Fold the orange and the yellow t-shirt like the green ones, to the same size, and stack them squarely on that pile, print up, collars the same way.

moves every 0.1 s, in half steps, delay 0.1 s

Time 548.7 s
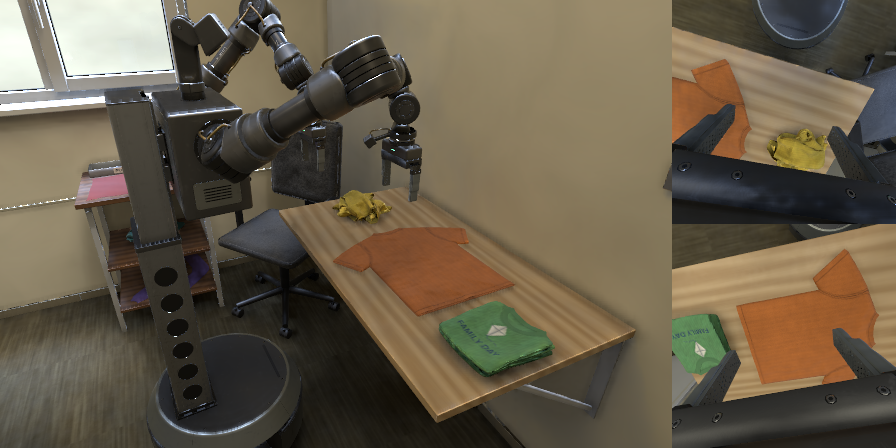C527 R537607506500600500455500589110e511525452 L478612578500600500455500589110e439502613

hold
B500500498
B500500493
B500500486
B500500479
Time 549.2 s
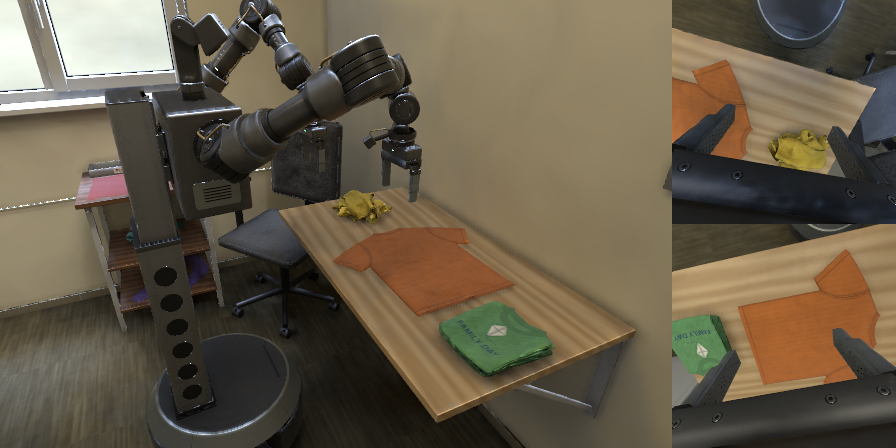C527 R537606504500600500456500590110e510525451 L478613577500600500456500590110e440502613

B500500473
R499500496 B500500467
B500500460
L499500498 B500500454
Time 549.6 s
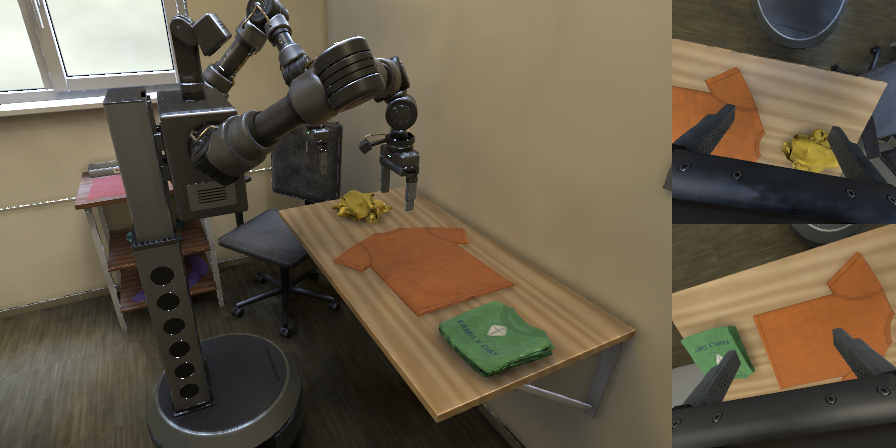C527 R533607491500600500464500593110e503525442 L482613569500600500464500593110e446502609

B500500449
B500500444
B500500438
B500500435
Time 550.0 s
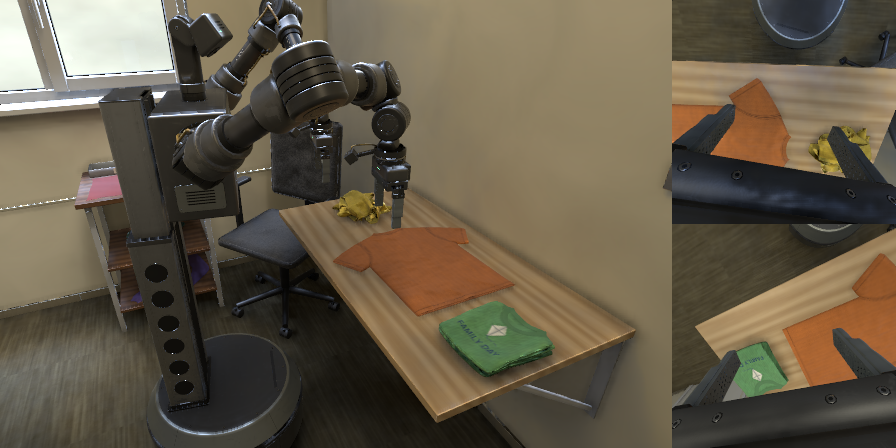C527 R524607468500600500480500598110e487525425 L486613554500600500480500598110e457503599

B500500430
R497500499 B500500426
B500500424
B500500422
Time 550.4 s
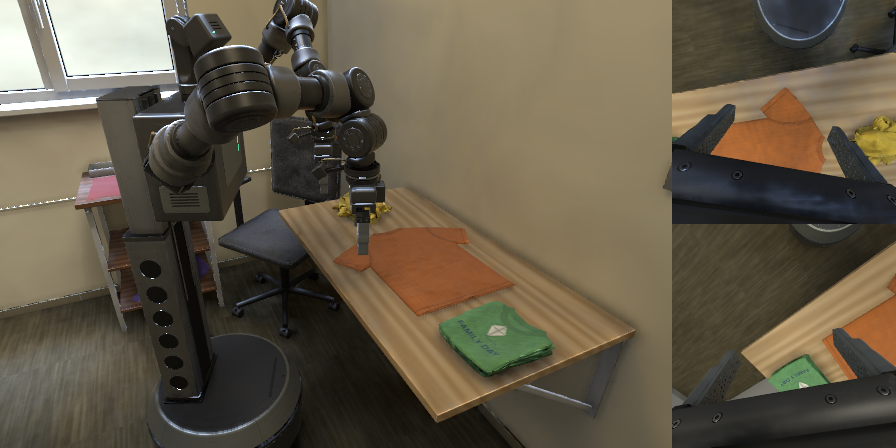C527 R504607438500600500505500600110e454525403 L488613530500600500505500600110e472503579

R500498500 B500500419
B500500417
B500500417
L499498498 B500500417
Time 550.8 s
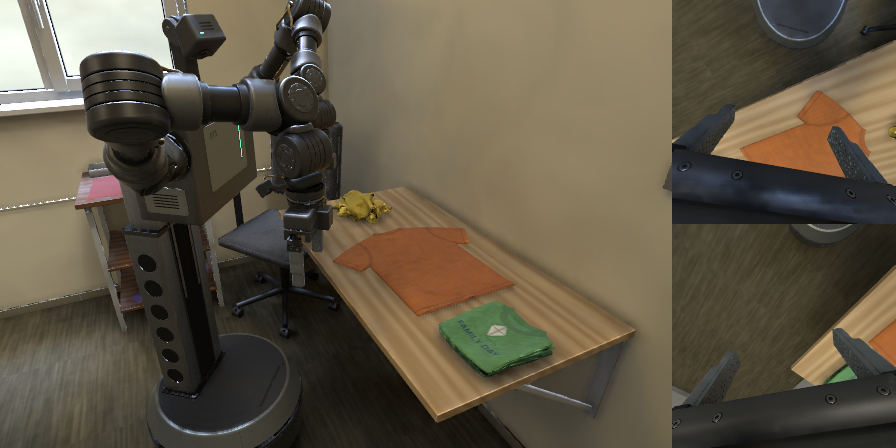C527 R476607413500600500529500596110e419525392 L483613506500600500529500596110e480503558

B500500416
L498500501 B500500418
B500500420
B500500420
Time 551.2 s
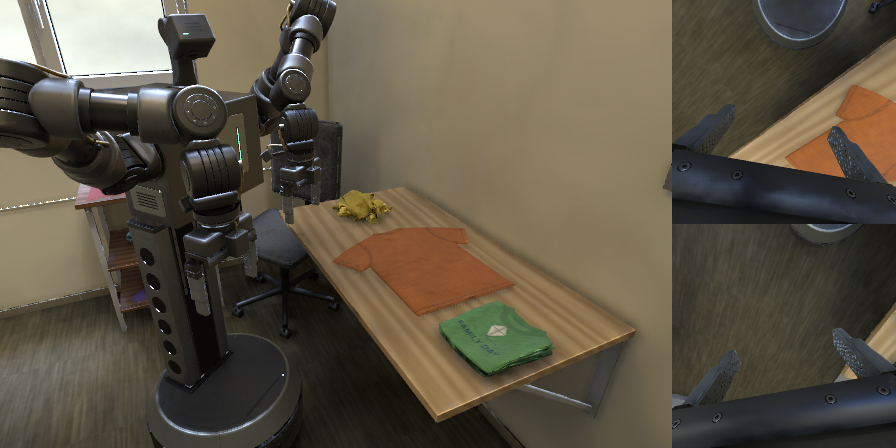C527 R442607395500600500553500585110e382525390 L473613483500600500553500585110e483503534

B500500423
B500500426
B500500430
B500500434
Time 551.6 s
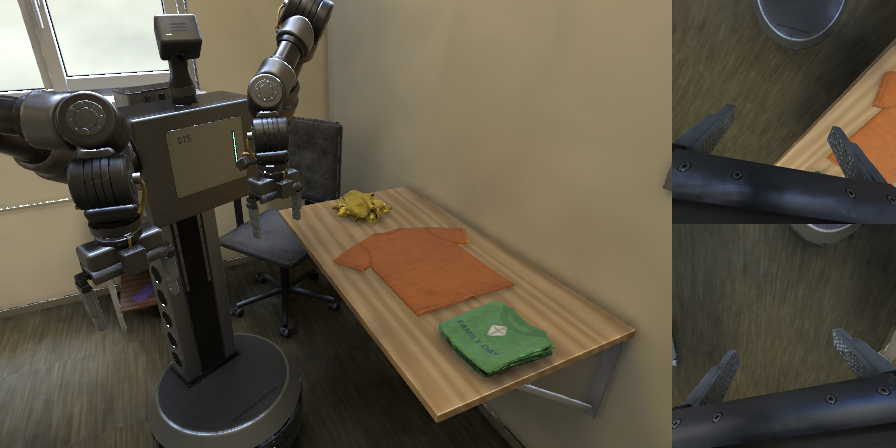C527 R409607387500600500571500571110e349525396 L459613466500600500571500571110e480503514

B500500438
B500500443
B500500449
R503500501 L503500501 B500500454
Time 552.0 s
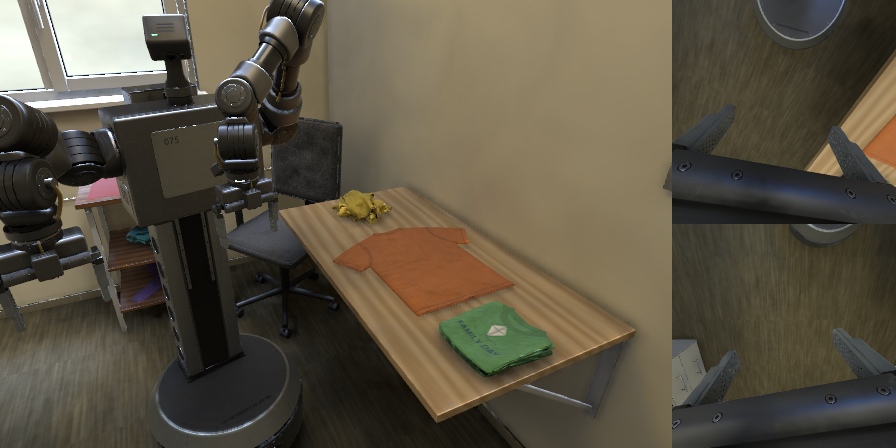C527 R385607386500600500581500559110e330525403 L447613456500600500581500559110e476503501

B500500460
B500500465
B500500472
B500500479
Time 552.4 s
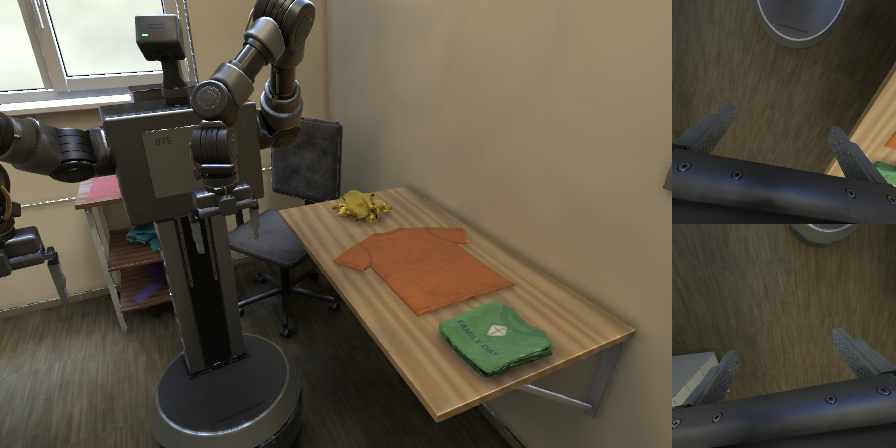C527 R367607388500600500587500549110e313525412 L437613450500600500587500549110e471503491

B500500485
R504498501 L503500501 B500500492
B502500498
B510500500
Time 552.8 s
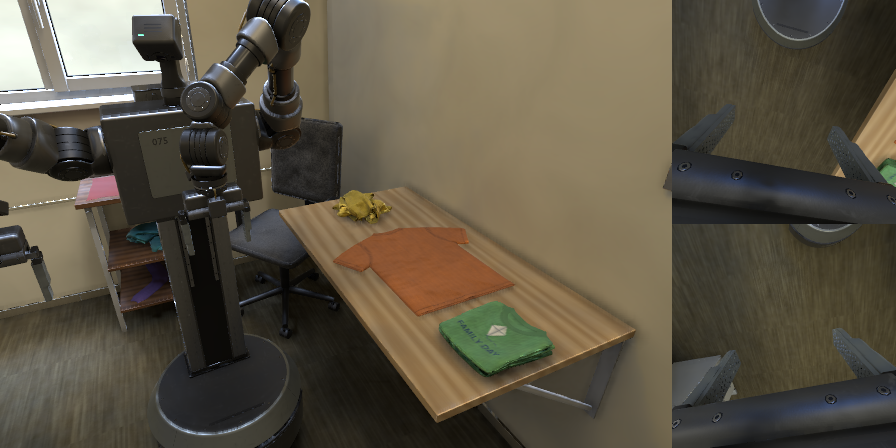C527 R362606389500600500589500545110e308525415 L434613449500600500589500545110e469503487

B523500500
B535500501
B546500501
B554500500
